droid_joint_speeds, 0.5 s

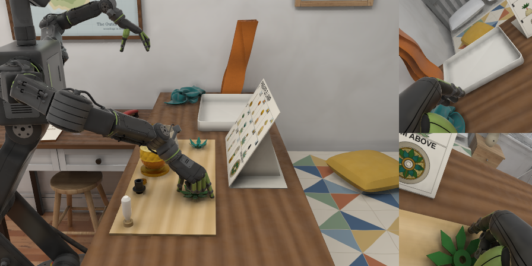R joints 86 54 -115 96 -139 50 -80, 555 -288 20, 7 12 -99, 88 -48 0, 66, tips 15 -9 124, 15 102 125, 6 44 75, -10 41 66, -22 39 60. L joints 44 111 -19 115 104 -72 18, 355 467 344, 0 0 -100, -100 0 0, 96, tips 15 12 123, 21 -106 124, 4 -106 125, -13 -107 122, -28 -104 102. Torso joints 464. Base. Camera 458 -1341 650, 10 92 -38, 99 -11 -1

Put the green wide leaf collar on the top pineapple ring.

[0.01, 0.01, 0.00, 0.01, 0.01, 0.01, -0.01, 0.51, 0.000, 0.024, 0.002, 0.000, -0.026, 0.003, 0.000, 0.000, 0.000, 0.000, 0.000, 0.000, 0.000, 0.000, 0.000, -0.01, 0.00, 0.01, 0.00, 0.00, 0.00, 0.00, 0.00, 0.000, 0.000, 0.000, 0.000, 0.000, 0.000, 0.000, 0.000, 0.000, 0.000, 0.000, 0.000, 0.000, 0.000, 0.000, 0.000, 0.000, 0.000, 0.000]
